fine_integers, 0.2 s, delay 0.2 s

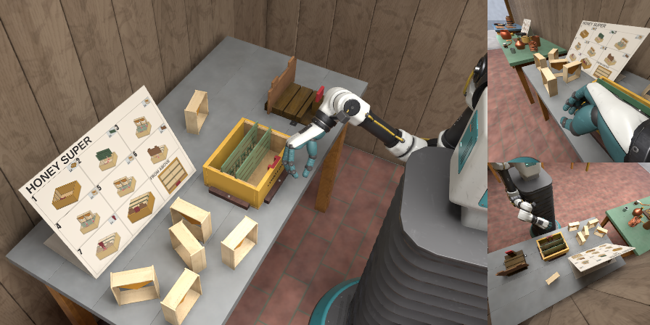R 407 -92 148, -17 54 -82, 92 38 7, 12, tips 15 33 124, 21 60 126, 4 61 125, -13 61 121, -28 63 109. Base. Camera 310 752 1163, 19 -62 -76, -96 -30 0
40664,-9191,14773,-14415,-21971,-5260,1241,1529,3293,12432,2106,6014,12560,390,6054,12533,-1276,6112,12143,-2752,6282,10896,0,0,0

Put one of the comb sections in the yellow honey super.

40424,-9007,14898,-14431,-22000,-5265,1234,1535,3235,12443,2123,6074,12569,392,6059,12531,-1274,6116,12140,-2750,6246,10888,1029,-893,447
